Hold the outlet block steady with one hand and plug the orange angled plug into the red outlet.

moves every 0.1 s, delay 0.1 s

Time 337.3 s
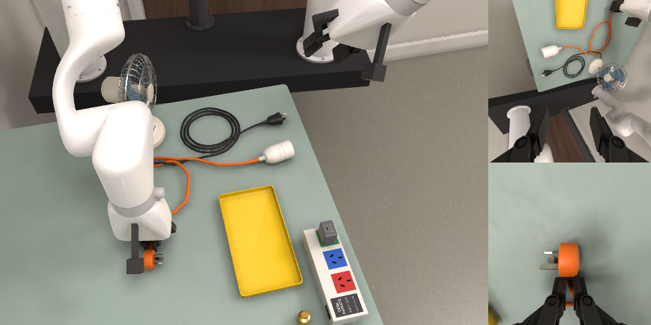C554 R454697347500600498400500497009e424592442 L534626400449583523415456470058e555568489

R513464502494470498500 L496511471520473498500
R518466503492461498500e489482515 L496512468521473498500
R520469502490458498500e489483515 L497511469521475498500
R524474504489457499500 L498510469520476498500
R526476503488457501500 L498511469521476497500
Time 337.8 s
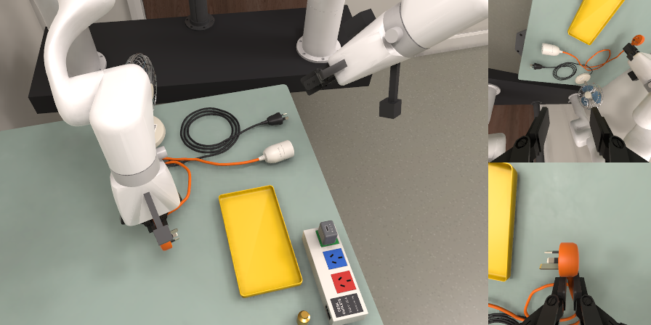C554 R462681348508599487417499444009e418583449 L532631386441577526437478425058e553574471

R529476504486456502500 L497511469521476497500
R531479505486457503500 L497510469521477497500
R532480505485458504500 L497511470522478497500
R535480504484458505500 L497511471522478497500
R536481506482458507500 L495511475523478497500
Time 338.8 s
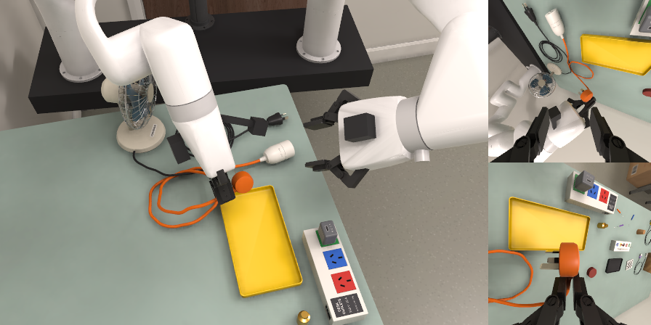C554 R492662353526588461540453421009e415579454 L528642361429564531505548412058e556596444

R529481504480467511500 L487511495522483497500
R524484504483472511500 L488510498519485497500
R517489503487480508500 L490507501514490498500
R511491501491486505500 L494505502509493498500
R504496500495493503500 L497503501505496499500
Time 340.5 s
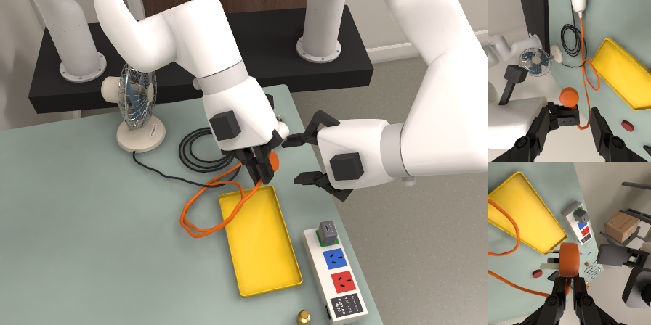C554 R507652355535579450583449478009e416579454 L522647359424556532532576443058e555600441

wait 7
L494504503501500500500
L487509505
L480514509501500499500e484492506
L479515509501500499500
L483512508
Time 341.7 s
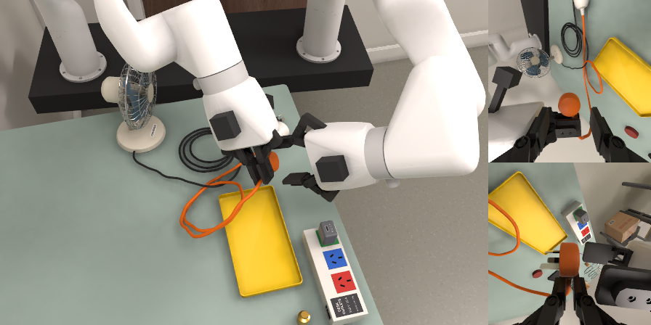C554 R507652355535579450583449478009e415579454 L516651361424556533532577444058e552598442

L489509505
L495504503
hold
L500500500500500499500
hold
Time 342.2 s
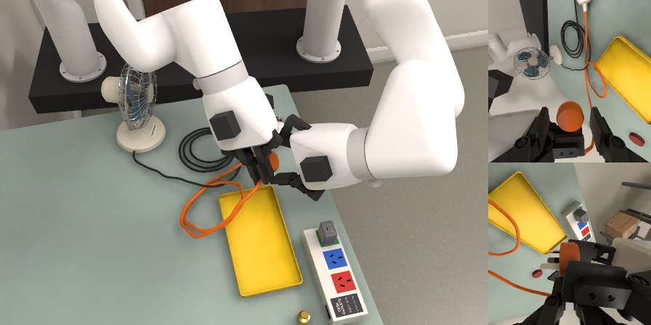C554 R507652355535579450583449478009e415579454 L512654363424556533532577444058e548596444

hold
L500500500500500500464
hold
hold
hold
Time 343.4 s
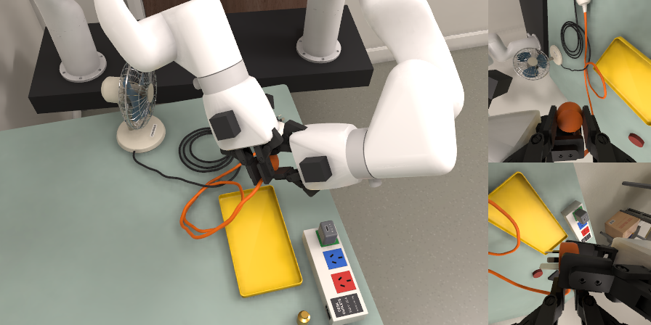C554 R507652355535579450583449478019e416579455 L512654363425557534533577445035e548596444

R498485507501504498540 L503500496495503500500
R506488505504514492540e506498510 L509503490483510500500
R514499500508525486523 L515506482472517499500
R518510496510532483500 L520507477466523498500
R519511493509533482500 L522508474465525497500
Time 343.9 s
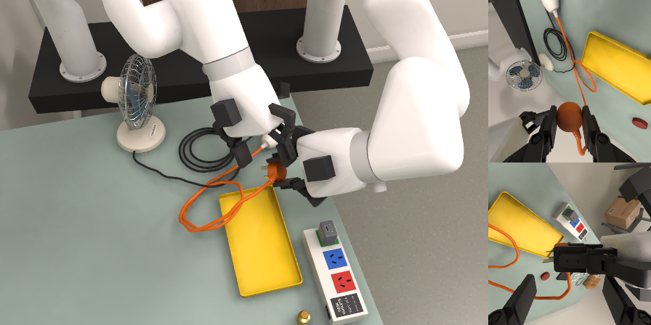C554 R510648357534578448568441456089e417578458 L516656358431566530522558422035e549597443

R521514494508533481500 L522508473466527497500
R522519496507532480500 L523506473468528496500
R523522498507533479500 L523507473469530494500
R522523500507532479500 L523507473470531493500
R522522502506532479500 L522507473472532492500
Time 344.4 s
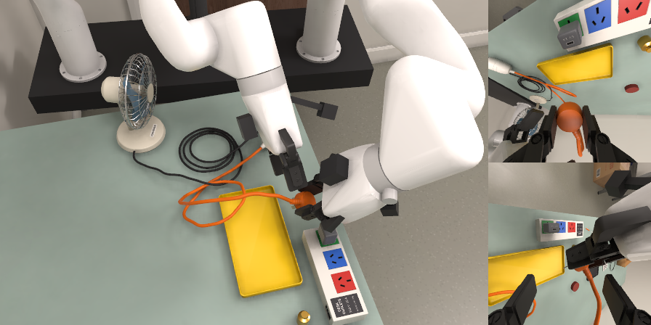C554 R522658355528575440503437422089e433588459 L529660343450585516472502404035e550604438

R520524503505531479500 L522507474474533491500
R519524506505531478500 L520507475476534490500
R517524506505531477500 L519507477478535489500
R515523507505531476500 L518507478479536488500
R513523508504531476500 L516509481481537487500
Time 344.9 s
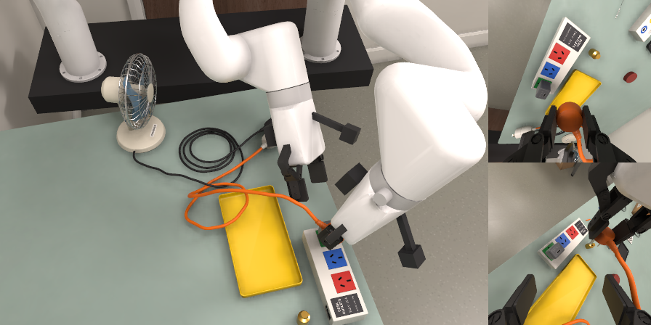C554 R530668356523572435446453430089e445597464 L538663332469595504426479436035e550609436

R510521508503530476500 L514509484483537486500
R508519506503529476500 L511509487485537485500
R505516502502526478500e517526517 L508508490488534485500e483487508
R504513500502523480500 L505507493490530486500e482487509
R503509500501517485500 L502507497493521489500
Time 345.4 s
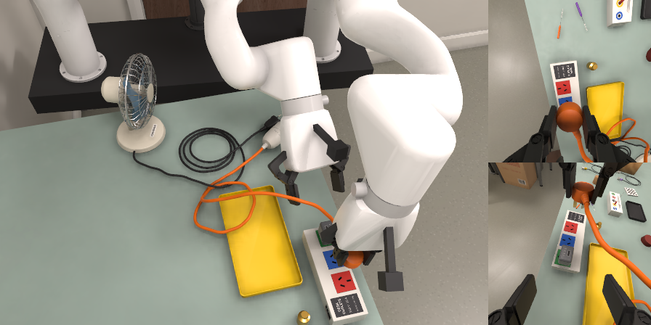C554 R535679359517568429406491468089e456611473 L544668325492599490400492502035e544606438

R501505498501511490500 L503504499496514493500
R499504498500506495500 L501502500498507496500
R500502499 L500501500499504498500
hold
L500499500
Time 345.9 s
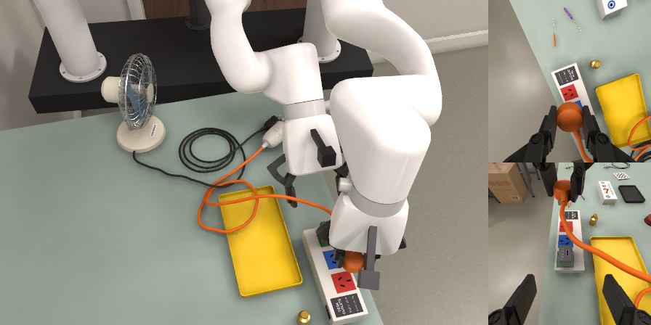C554 R535680359516567427402500479089e458615475 L545669325498599486401500516035e542603440

hold
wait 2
R500506496 L500506500
R501512492 L500512500
R501521486 L500522501501500500500
R503524483 L500525501
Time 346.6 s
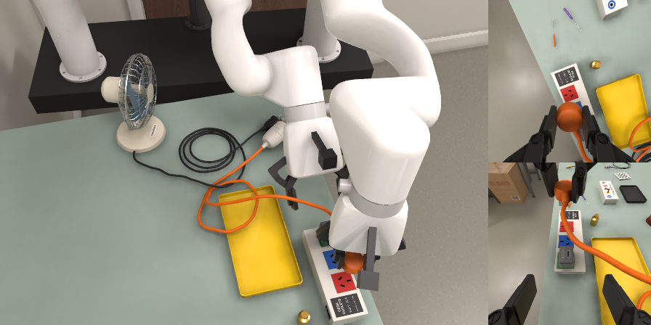C554 R535683357515567427402500479089e458618472 L545672325498599487401500515035e541604439

R504525484 L500522500
R503523486 L500516500500501500500
R502515490 L500510500
R501510493 L500506500
R501505497
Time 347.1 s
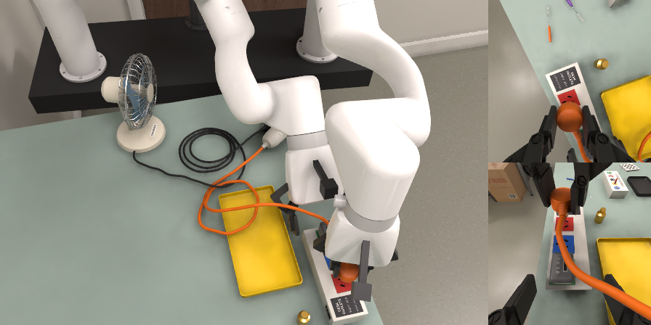C554 R536693350515567427402500479089e459626465 L544681325498599487401500516035e541605439

hold
L500499500
hold
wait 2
R500500500500500500461
hold
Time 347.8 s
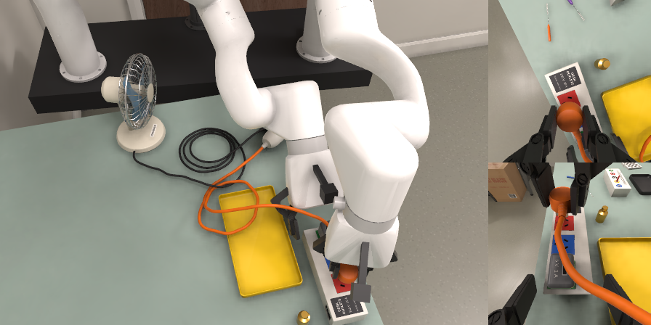C554 R537694349516567427402500479089e459627464 L544681325498599487401500516035e541606438

hold
hold
hold
hold
hold
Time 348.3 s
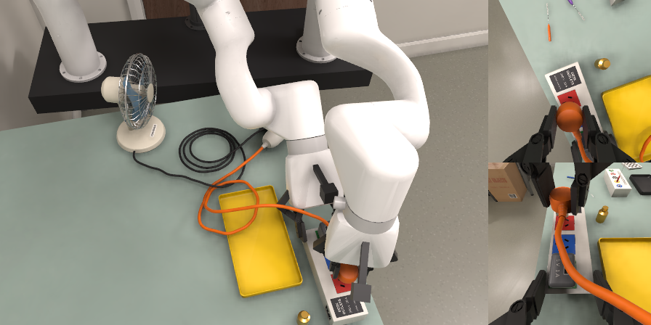C554 R537694349516567427402500479063e459627464 L545681325498599487401500516035e541606438

hold
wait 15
L500504499500501501500
L500508499
L501511500500501501500
L500509500
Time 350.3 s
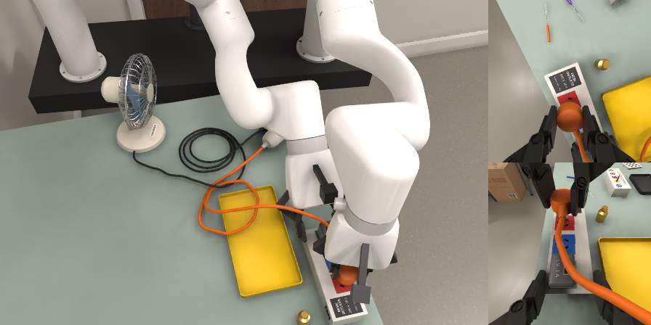C554 R537694349516567427402500479063e459627464 L545683325497599487401499517035e541606438

L501506500
L500506500
L500507501
L500507500
L501509501
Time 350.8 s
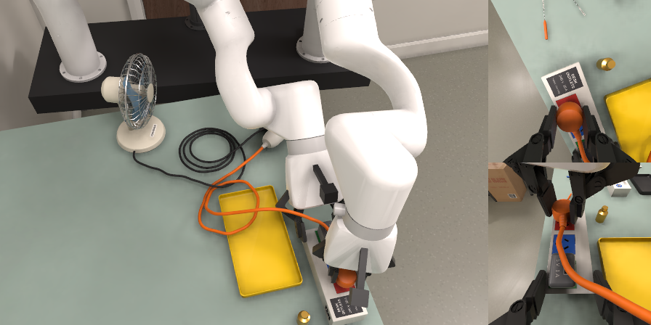C554 R537694349516567427402500479063e459627464 L545687325496599487401499517035e541607438

L501511502
L501514503
L501516503
hold
hold
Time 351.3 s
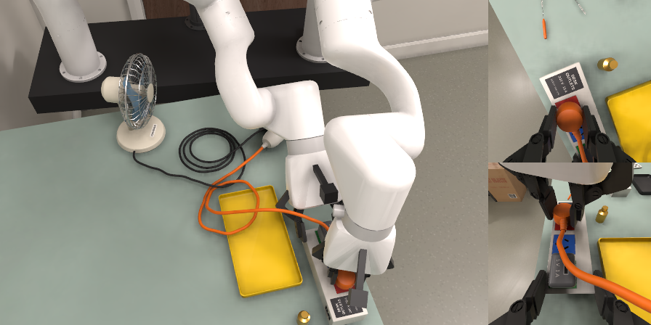C554 R537694349516567427402500479063e459627464 L545688325496599486401499517035e541607438

hold
L501506502501500500510
L500500500
L499494497502500499500
L498482492501500499500
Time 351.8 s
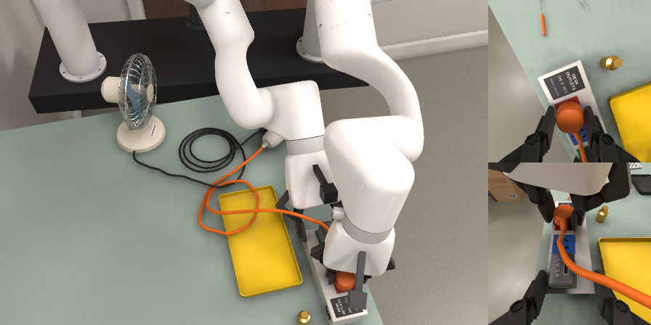C554 R537694349516567427402500479063e459627464 L545690325496599488401498517046e541608437

L499482491503500499500
L501487493504500499500
L499491494503500499500
hold
L500500500
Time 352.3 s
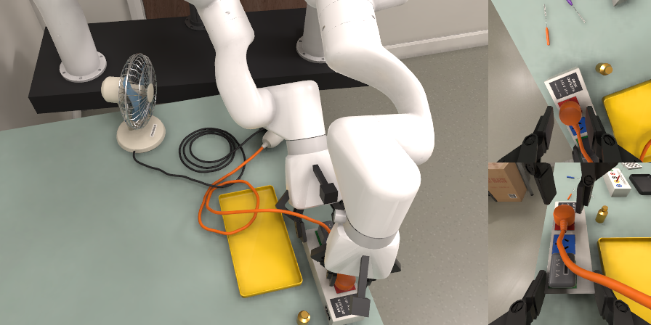C554 R537694349516567427402500479063e459627464 L544682322498600491401500517046e544615434

hold
hold
hold
L500501500500500500467
hold
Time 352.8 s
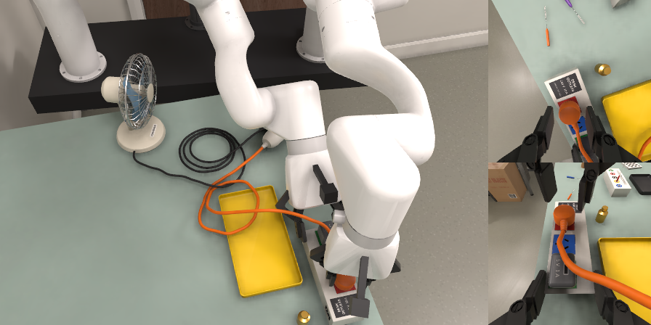C554 R537694349516567427402500479063e459627464 L544682321498600492401500517046e544616433

hold
hold
hold
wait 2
L500502500
L500505500
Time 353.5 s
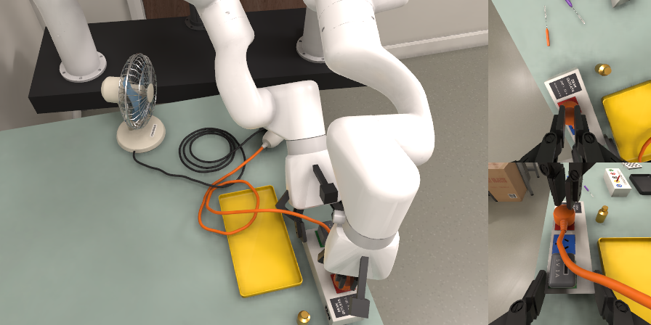C554 R537694349516567427402500479063e459627464 L544683321498600492401500517013e544616433

L501509502
L501512504
L501513505
L502518505
L502522506
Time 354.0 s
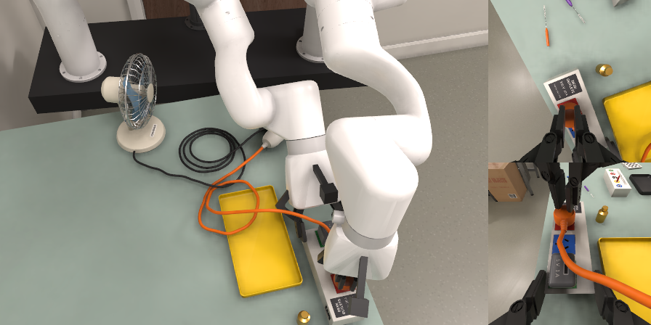C554 R537694349516567427402500479063e459627464 L544684322498599490401500517013e543614434

L503525507
L503525507
hold
hold
L503526507
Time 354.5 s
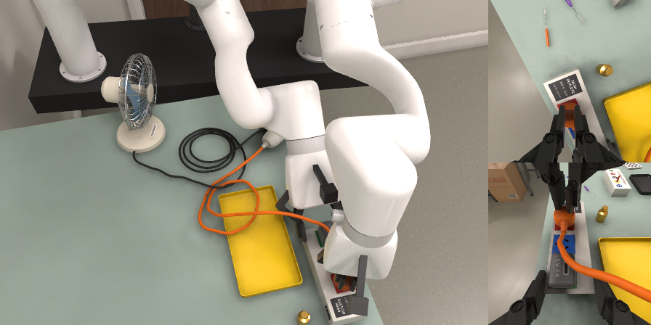C554 R537694349516567427402500479063e459627464 L544684322498599489401500517013e543613435

L503528507
hold
hold
L503528507
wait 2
L503528506
hold
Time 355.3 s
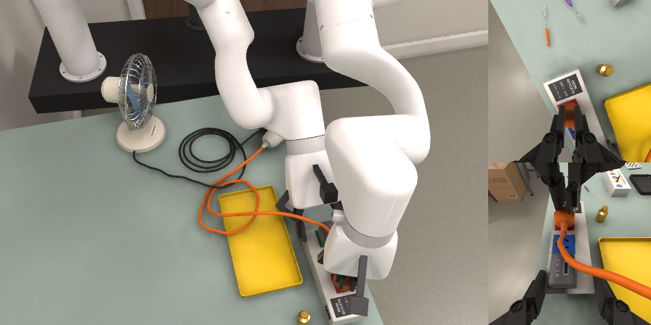C554 R537694349516567427402500479063e459627464 L544685322498599489401500517013e543613435

L503528507
L502527509
L502528508
L503528507
hold
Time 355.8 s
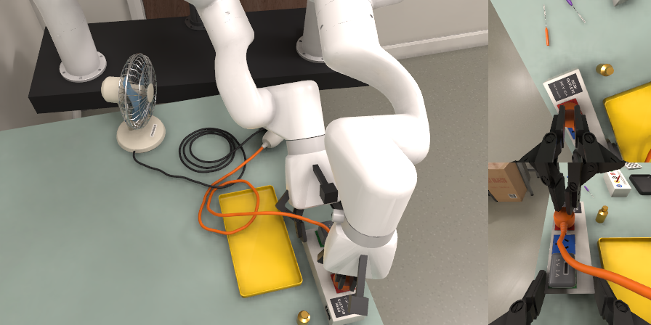C554 R537694349516567427402500479063e459627464 L544685322498599489401500517013e542612435

L503528507
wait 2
L503528506
hold
L503528507
L502527509
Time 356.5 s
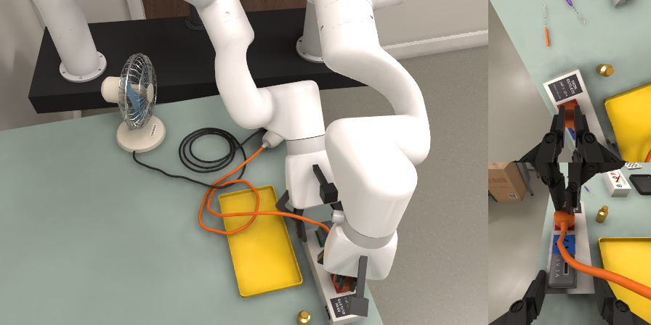C554 R537694349516567427402500479063e459627464 L544685322498599489401500517013e543613435

L502528508
hold
L503527507
L503526507
hold
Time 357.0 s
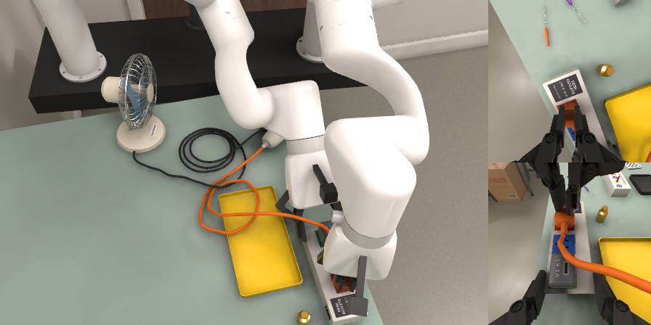C554 R537694349516567427402500479063e459627464 L544685322498599489401500517013e542613435

hold
L503527506
L503528506
L503528507
L502527509
L502527508
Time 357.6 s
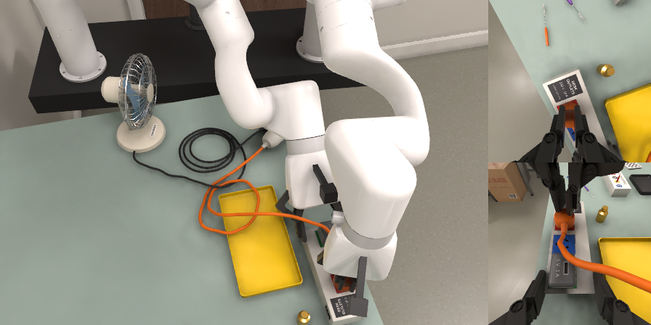C554 R537694349516567427402500479063e459627464 L544685322498599489401500517013e543613435

L503527507
hold
hold
R500500499500500500516 L502524506
L502522505
R500498499 L502519504
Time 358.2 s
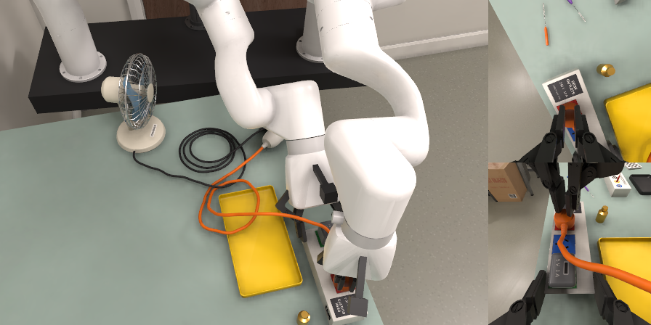C554 R537694349516567427402500479064e459627464 L544686322498599489401500517013e543613435

R501496501 L501517503
R499491506 L501515503
R498485513 L501512502
R496476522 L500506501
R495469528 L500501499
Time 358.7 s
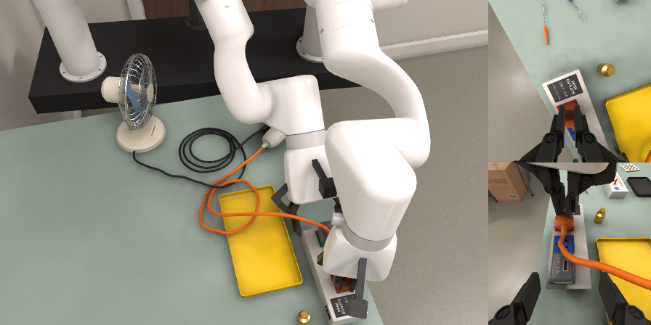C554 R536691351516567427402500479080e459624467 L544686322498600491401500517013e543614434

R493466532 L500495499
R492467531 L501487499
R492471529 L504477500
R494475525 L508470502
R495481519 L516468507
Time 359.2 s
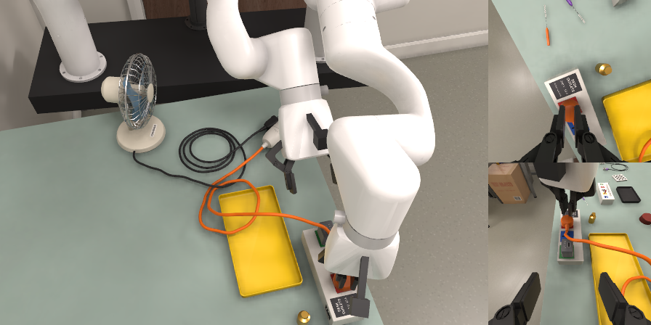C554 R533675366517566427402501478080e456609481 L544681322498600492401500517013e544615434

R497487512 L521466510
R498494506 L523468510
L520473509
L513482507
R500500500 L509487504
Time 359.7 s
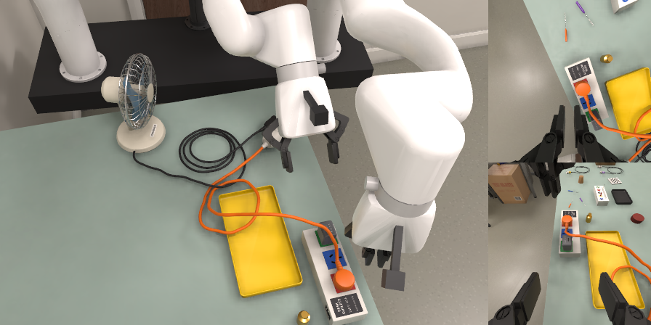C554 R532669372516567427402500479080e453604487 L554665326498600492401500517013e548605438

L504493502
L502497501
hold
L500500500
hold
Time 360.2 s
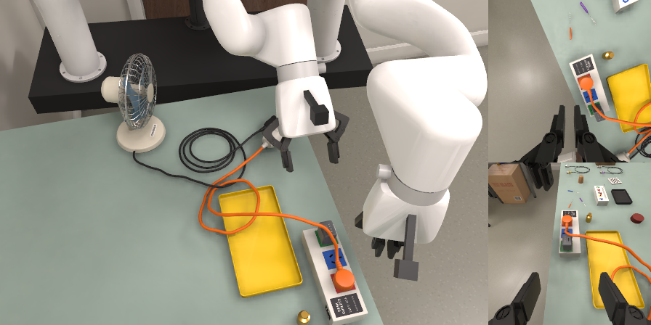C554 R532669372516567427402500479080e453604487 L556662327498600492401500517013e548604438

hold
hold
hold
hold
hold
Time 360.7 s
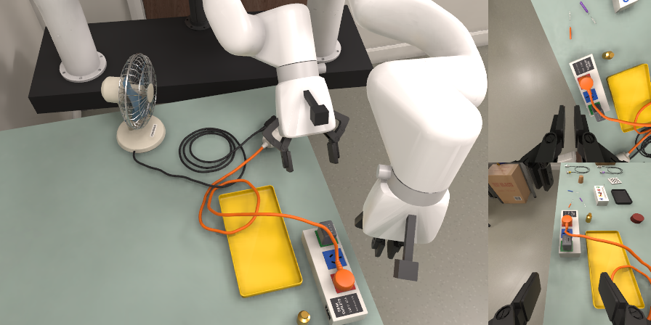C554 R532669372516567427402500479080e453604487 L556662327498600492401500517013e548604438

hold
hold
hold
hold
hold
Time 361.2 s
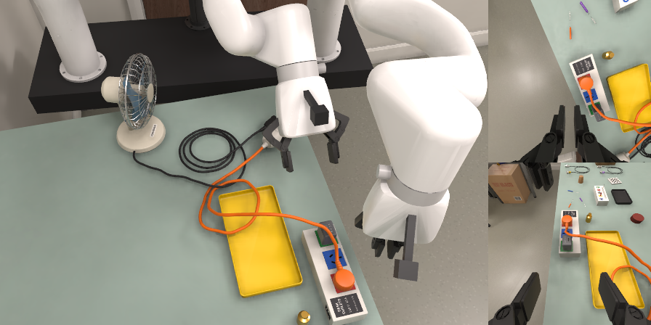C554 R532669372516567427402500479080e453604487 L556662327498600492401500517013e548604438

done
